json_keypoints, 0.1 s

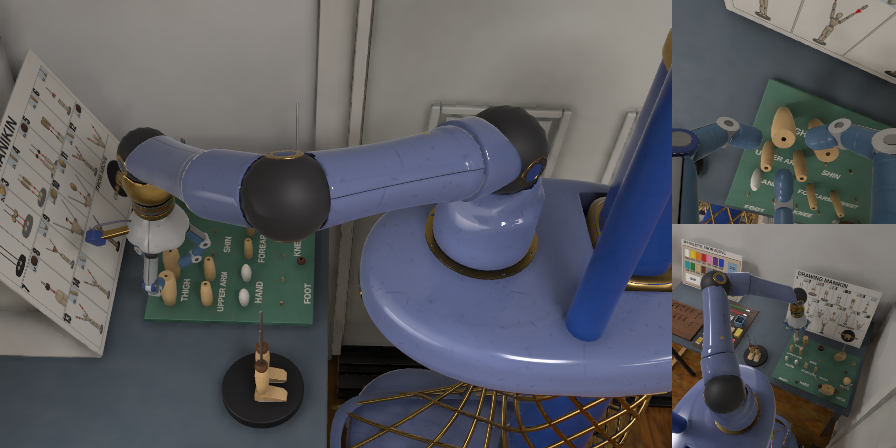R 526 -35 89, 0 -1 -100, -15 -99 1, 42, tips 0 -29 132, 25 15 132, -25 14 132. Base. Camera 315 808 1160, -4 -66 -75, -100 1 5
{"arm": {"points": [525.7, -34.4, 209.0, 530.4, -4.8, 88.8, 520.9, -66.1, 89.3], "thumb": [0.0, -29.1, 132.2], "index": [24.9, 14.7, 132.2], "middle": [-25.1, 14.3, 132.0]}, "base": [0.0, 0.0, 0.000]}

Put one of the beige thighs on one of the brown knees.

{"arm": {"points": [525.3, -33.6, 205.0, 530.1, -4.6, 84.7, 520.7, -64.8, 85.2], "thumb": [0.0, -27.1, 132.2], "index": [24.0, 13.7, 132.2], "middle": [-24.1, 13.8, 132.0]}}
